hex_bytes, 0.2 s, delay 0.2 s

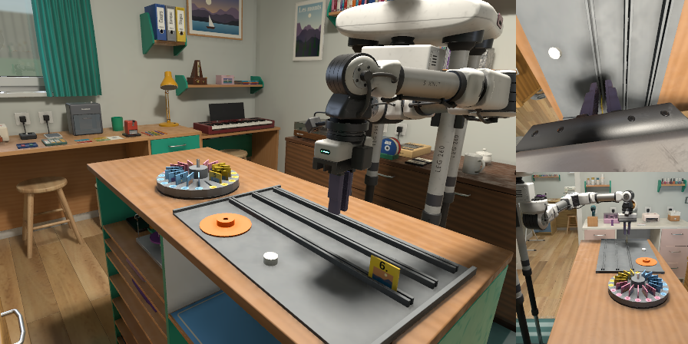R 149 224 548, 0 100 0, 72 0 69, 14. Base. Camera 336, 1 29 96, 100 -2 0

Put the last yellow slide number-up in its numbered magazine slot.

6417D288B7EE7FD85EDFD800800800
